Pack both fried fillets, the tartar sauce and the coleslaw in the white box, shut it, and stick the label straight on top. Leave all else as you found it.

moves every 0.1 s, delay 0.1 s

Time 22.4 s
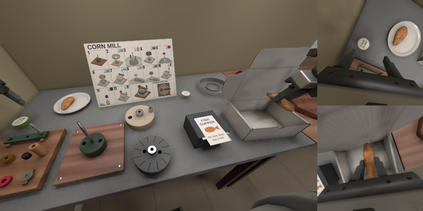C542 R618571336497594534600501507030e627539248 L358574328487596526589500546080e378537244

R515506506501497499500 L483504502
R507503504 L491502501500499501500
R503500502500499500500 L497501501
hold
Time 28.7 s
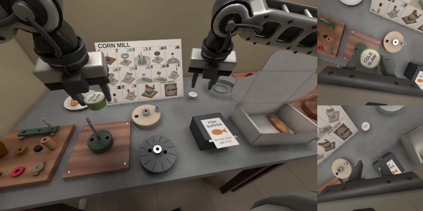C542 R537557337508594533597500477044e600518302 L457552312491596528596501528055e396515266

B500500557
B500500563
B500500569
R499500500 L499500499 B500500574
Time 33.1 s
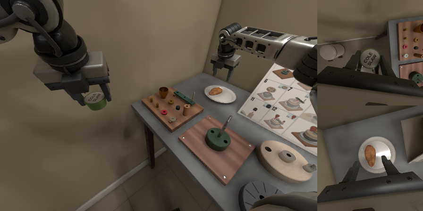C542 R583576390527594521561499421065e591526310 L457552312491596528596500528055e397515268

R500500500
hold
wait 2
R501509501500502500496
R502520502500503500500
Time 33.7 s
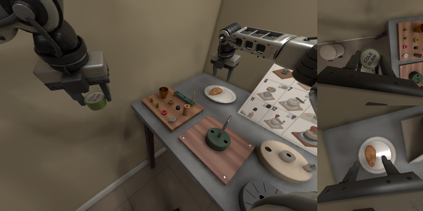C542 R583576390527594521561500421065e591526310 L457552312491596528596500528055e397515268

R503531502500505500500
R504537503500506500500
R503534503500504500500
R503527502
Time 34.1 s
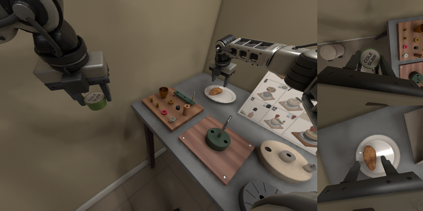C542 R585590391529594518555499417061e588532312 L457552312491596528596500528055e397515268

R503521502
R502518502
R501513501
R501508501
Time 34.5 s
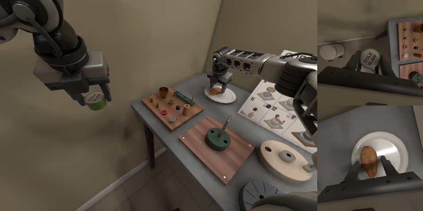C542 R586599392529594518555499417061e587536312 L457552312491596528596500528055e397515268

hold
R500501500
hold
hold
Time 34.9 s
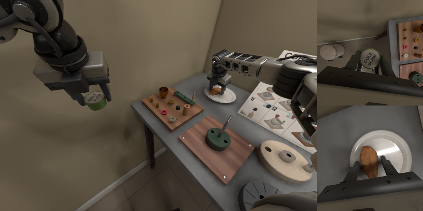C542 R586600392529594518555499417061e587536312 L457552312491596528596500528055e397515268

R501500500500501500477
hold
hold
hold
R499498500
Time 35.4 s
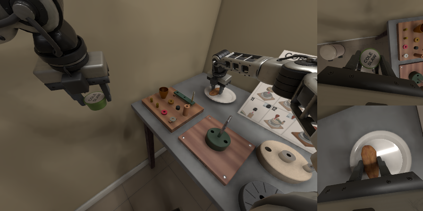C542 R586600392529594518554499416040e587536313 L457552312491596528596500528055e397515268

R499490500
R500479500
R499468499501499500500
R497462497500498500500
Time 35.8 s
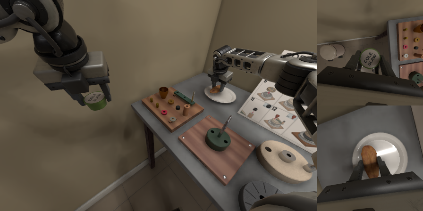C542 R586592392529594519555500416040e588533312 L457552312491596528596500528055e397515268

R489461490500496500500
R480463482500493500500
R471467475500490500500e517483488
R466471471500488500500
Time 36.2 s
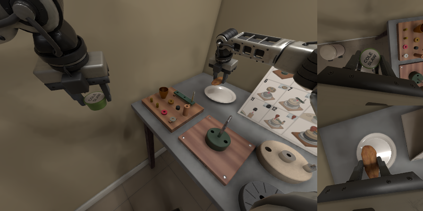C542 R578576385527594522563500422040e594526308 L457552312491596528596500528055e397515268

R463473469499488500500
R463474468499488501500
R463476466499487501500
R463478465500487500500
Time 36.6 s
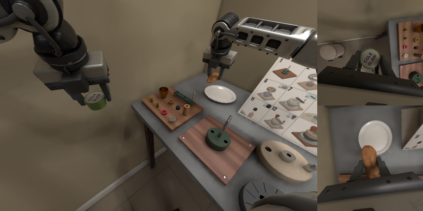C542 R560563369522594527578500437040e599522304 L457552312491596528596500528055e397515268

R463481463500487500500
R463485461499487500500
R463488460499487500500
R463491459499487500500e497491501
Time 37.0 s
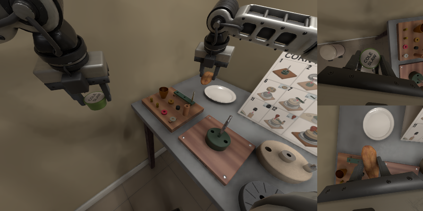C542 R545557352517594531588500453040e599519303 L457552312491596528596500528055e397515268

R464493458499487501500
R466495459499488501500
R471496465499490500500
R478497473499492500500
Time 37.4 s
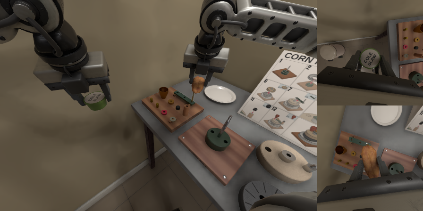C542 R533555338512594533594500467040e596516305 L457552312491596528596501528055e397515269

R486498483499495500500
R492499491499497501500
hold
hold
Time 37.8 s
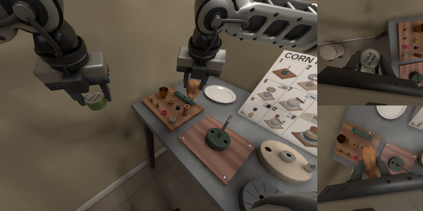C542 R529554333509594533596500472040e594515306 L457552312491596528596500528055e397515268

hold
B498500500
B493500501
B485500503
B477500504
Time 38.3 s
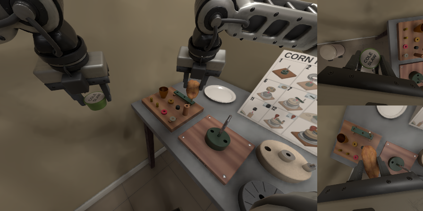C542 R529555333509594532596500472040e595515305 L457552312491596528596500528055e397515267

B469500505
B462500507
B455500508
B449499509
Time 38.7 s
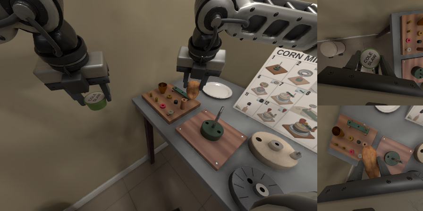C542 R529555333509594532596500472040e594515306 L457552312491596528596500528055e397515268

B443499510
B439499511
B435500511
B432500512
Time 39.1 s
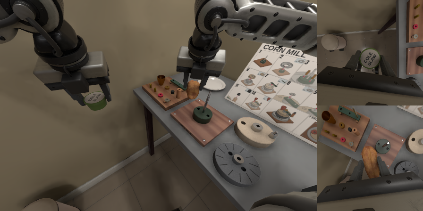C542 R529555333509594532596500472040e595515303 L457552312491596528596500528055e398515264

B430499512
B428499512
B428499513
B429499513
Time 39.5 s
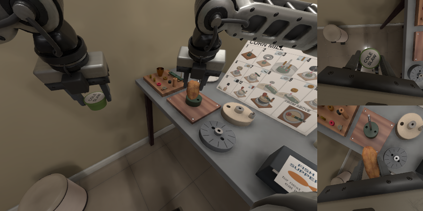C542 R529555333509594532596500472040e595515302 L457552312491596528596500528055e398515264

B430499512
B432499512
B435499511
B440500511
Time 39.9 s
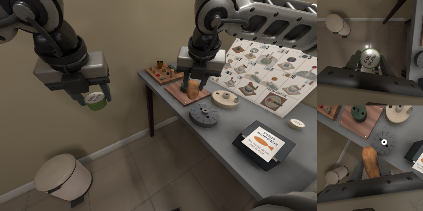C542 R529555333509594533596500472040e595515303 L457552312491596528596500528055e398515265

B445500510
B450500509
B456499507
B463499506
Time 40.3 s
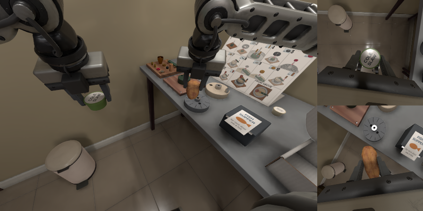C542 R529555333509594533596500472040e595515304 L457552312491596528596500528055e398515266

B470500505
B477500504
B485500503
hold
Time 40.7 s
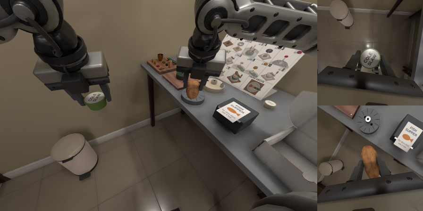C542 R529554333509594533596500472040e595515306 L457552312491596528596500528055e397515268

B499500498
B500500491
B500500484
B500500476
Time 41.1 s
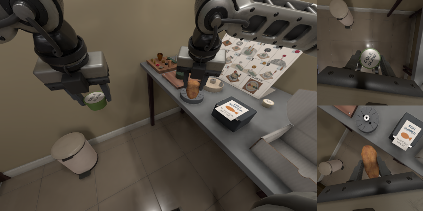C542 R529555333509594532596500472040e595515305 L457552312491596528596500528055e398515269

R501500500 B500500469
B499500463
L501500500 B499500456
B500500450
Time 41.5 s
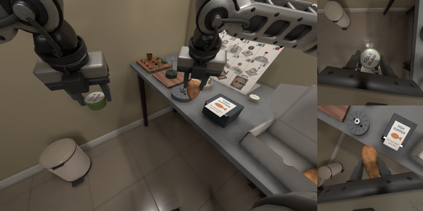C542 R529555333509594532596500472040e596515304 L457552312491596528596500528055e398515270

B500500444
R500500500 B500500439
R501500499 L501499500 B500500433
B500500429
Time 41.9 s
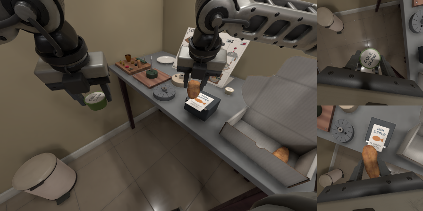C542 R529555333509594532596500472040e597515303 L457552312491596528596500528055e399515272

B500500425
B500500422
B500500420
B500500418
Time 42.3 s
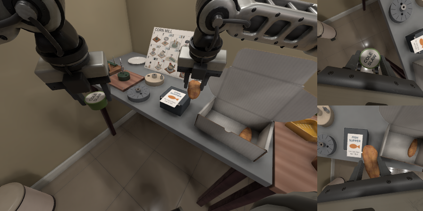C542 R529555333509594532596500472040e597515303 L457552312491596528596501528055e399515272

R500500500500501499500 B500500416
B500500415
B500500415
B500500415
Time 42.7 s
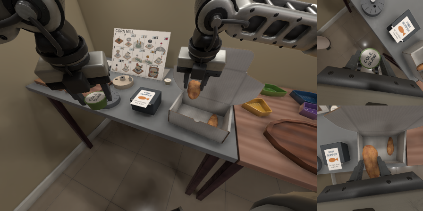C542 R529555333510594532596500471040e597515303 L457552312491596528596501528055e399515272

B500500416
B500500418
B500500421
B500500424
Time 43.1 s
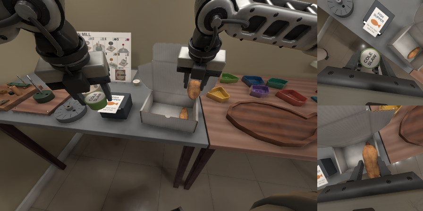C542 R529555333510594532596500471040e594515306 L457552312491596528596501528055e397515269

B500500428
B500500432
B500500436
B500500441
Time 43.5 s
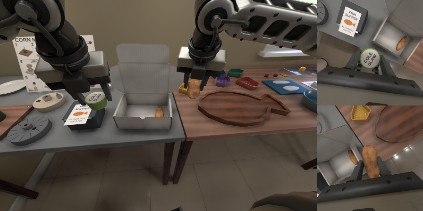C542 R529555333510594532596500471040e596515304 L457552312491596528596501528055e399515271

B500500447
B500500454
B500500460
R499500500 L499500499 B500500467
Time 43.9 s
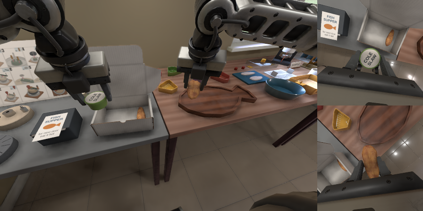C542 R529555333510594532596500471040e596515305 L457552312491596528596501528055e398515270

R499500500500499500500 B500500473
B500500481
B500500488
R499499500
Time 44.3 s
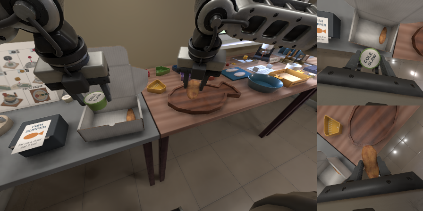C542 R529555333510594533596500472040e594515306 L457552312491596528596501528055e397515269

hold
hold
R500500500
hold
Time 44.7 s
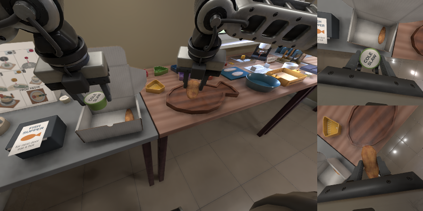C542 R529555333510594533596500472040e594515306 L457552312491596528596500528055e397515269

hold
R490502500500498500500 L491501497500501500500
R478504500500496500500 L480502494500502500500
R464506500500494500500 L467504491500504500500
R454508500500493500500 L459505488500505500500
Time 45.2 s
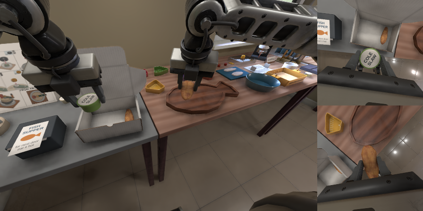C542 R518557333508594533598500478040e587514310 L447553309492596528597501524055e391517263

R449510500500492500500 L453506486500505500500
R447511500500491500500 L451507485500505500500
R446510500501490501500 L451506485500506500500
R446510500501490501500e454499509 L451506485500506500500
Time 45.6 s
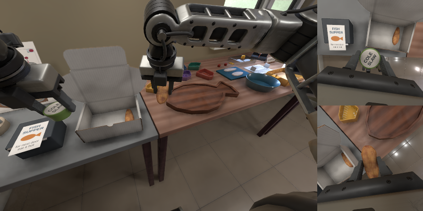C542 R498561333504594534599499490040e568514317 L429555303495596529598500517055e378523244

R447510500500491501500 L452506485500505500500
R447510500500491500500 L454506486500505500500
R447511500500491500500 L462504489500504500500
R446511500501490501500 L472503492500503500500
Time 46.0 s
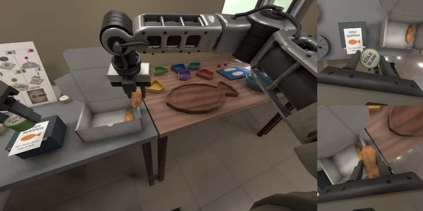C542 R472566333499594534600499505040e547515319 L408558297498596529600500510055e372528225

R447510500501490501500 L484502495500502501500
R447510500500491501500 L492501498
R447510500500491501500 L496500499
R450510500500491500500
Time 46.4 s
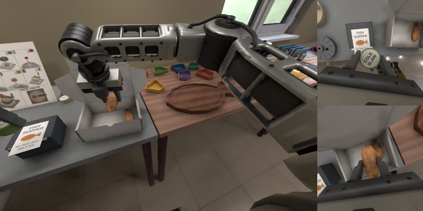C542 R449570333494594533598500519040e527519315 L405558296497596529600500508055e372528220

R459508500501493500500
R469506500501495501500
R481503501500496501500
R490501501
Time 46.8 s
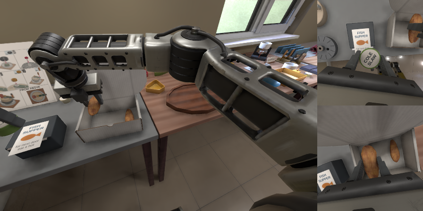C542 R438573333492594533597500526040e515522310 L405558296497596529600500508055e372528220

R496500501
L500500500
hold
R500500500
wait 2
R500509500
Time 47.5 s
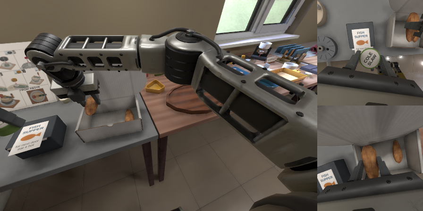C542 R437573333491594533597500526040e513522309 L405558296497596529600500508055e372528220

R500519500
R500530500
R500536500
R500538500
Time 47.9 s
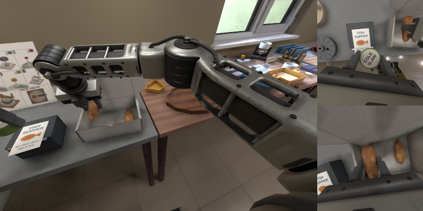C542 R437582333491594533597500526040e513528310 L405558296497596529600500508055e372528220

R500536500
R500528500
R500520500
R500512500
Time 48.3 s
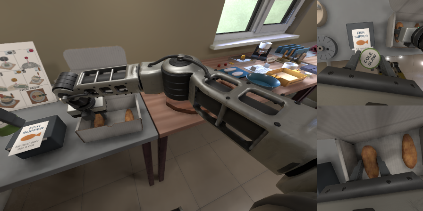C542 R436596333491594533597500526040e513534309 L405558296497596529600500508055e372528220

R500508499
R500503500
hold
hold
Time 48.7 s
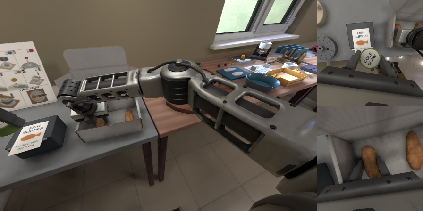C542 R436599333491594533597500526040e512536309 L405558296497596529600500508055e372528220

hold
R500500500500500500514
hold
hold
hold
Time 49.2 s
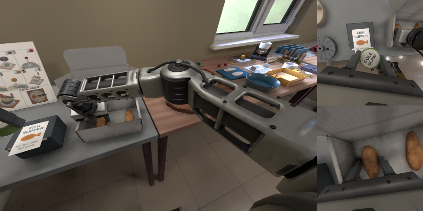C542 R436599333491594533597500526054e512536309 L405558296497596529600500508055e372528220

R500495500
R500486500
R500473500
R501462500
R502454500 L505501503
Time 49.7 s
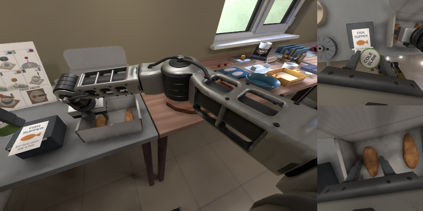C542 R436591333491594533597500526054e513530310 L405558296497596529600500508055e372528220

R504451500 L513503508500499499500
R515457502500499500500 L524507515500498500500e503496524
R531471504500497500500 L535510522500496500500
R544484506500496500500 L543511526500496500500
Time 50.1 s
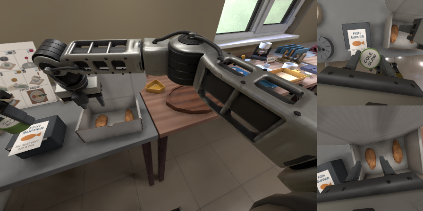C542 R443571334490594533596500528054e521521313 L414562302496596529599500512055e374527231

R550491507500496500500 L545512528500496500500
R551493506500496500500 L545512528500495500500
R551494506500496499500 L546513528500495500500
R550495506500495499500 L546512528500495500500
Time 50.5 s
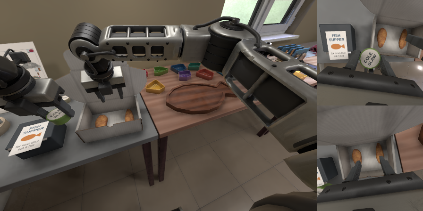C542 R462568336488594533594501533054e544518319 L431566313495596528598500518055e382528253

R550495506499495500500 L545512527500495500500e531500543
R551494506499496500500 L540511524501496500500e531498536
R551494506500496499500 L532509520501497500500
R550494506500495499500 L522505514
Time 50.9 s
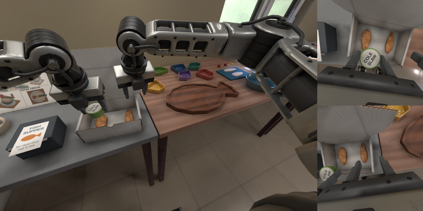C542 R487565339486594532592500540054e566519318 L451572324492596528597501525055e395528269

R550494506500495500500e549501486 L512503508500499499500
R550494506500496500500e549501482 L506501504
R550494506500496500500e546503479
R550494506499496499500
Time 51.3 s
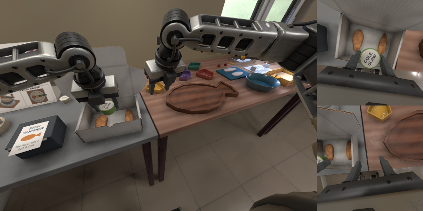C542 R505562341484594531589500546054e588520311 L454572327493596528597500526055e398528272

R549495506499496499500 L500500500
R543495505500496500500
R533496504500497500500
R522498502500498499500
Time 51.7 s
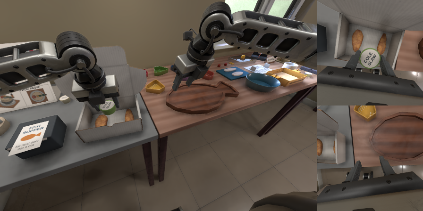C542 R525560343482594530586501551054e602522301 L454572327493596528597500525055e398528272

R512499502
R506499501
hold
hold
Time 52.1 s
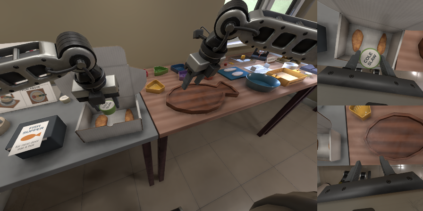C542 R530560344482594529585500552054e604523299 L454572327493596528597500525055e398528272

hold
L499509500
L497519499
L497530499
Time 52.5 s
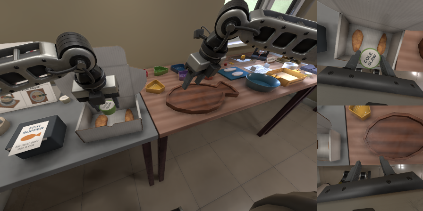C542 R530560344482594529585500552054e604523299 L454575327493596528597500526055e398530272

L498536500
L500538500
L500536500
L500528500
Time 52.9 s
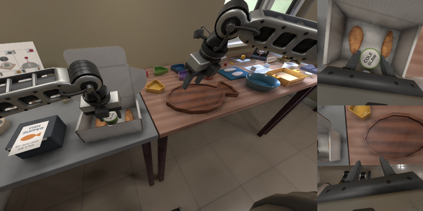C542 R530560344482594529585500552054e604523299 L453590327493596528597500525055e398538271

L500520500
L500512500
L500508500
hold
